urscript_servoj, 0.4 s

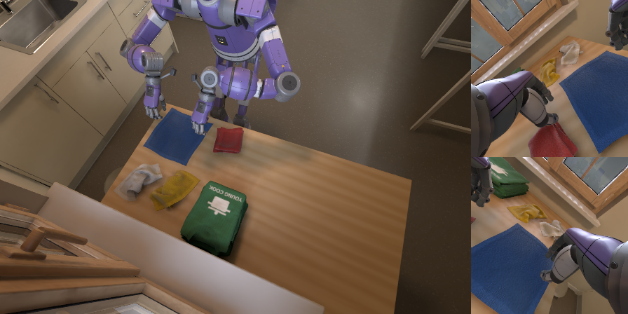R joints 69 40 -48 127 32 -96 55, 473 -113 953, 0 0 -100, 100 8 0, 31, tips 15 24 125, 21 70 126, 4 70 126, -13 69 122. L joints 82 43 -64 126 37 -90 65, 475 96 953, 0 0 -100, -100 9 0, 30, tips 15 -24 124, 21 -69 125, 4 -69 125, -12 -70 122. Torso joints 441. Base. Camera 923 514 1816, -37 -24 -90, -39 92 -8
servoj([1.1963, 0.6911, -0.8458, 2.2212, 0.5644, -1.6799, 0.9595]) # right
rq_move(174) # right
set_thumb([0.015, 0.024, 0.125]) # right
set_index([0.021, 0.070, 0.126]) # right
set_middle([0.004, 0.070, 0.126]) # right
set_ring([-0.013, 0.069, 0.122]) # right
servoj([1.4251, 0.7493, -1.1198, 2.2003, 0.6511, -1.5760, 1.1376]) # left
rq_move(176) # left
set_thumb([0.015, -0.024, 0.124]) # left
set_index([0.021, -0.069, 0.125]) # left
set_middle([0.004, -0.069, 0.125]) # left
set_ring([-0.012, -0.070, 0.122]) # left
set_torso([0.441])
set_base([0.000, 0.000, 0.0000])

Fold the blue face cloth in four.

servoj([1.1972, 0.6893, -0.8469, 2.2203, 0.5635, -1.6811, 0.9597]) # right
set_thumb([0.016, 0.024, 0.125]) # right
set_ring([-0.013, 0.070, 0.122]) # right
servoj([1.4245, 0.7509, -1.1192, 2.2002, 0.6516, -1.5742, 1.1369]) # left
set_middle([0.004, -0.070, 0.126]) # left
set_base([0.000, -0.037, 0.0001])
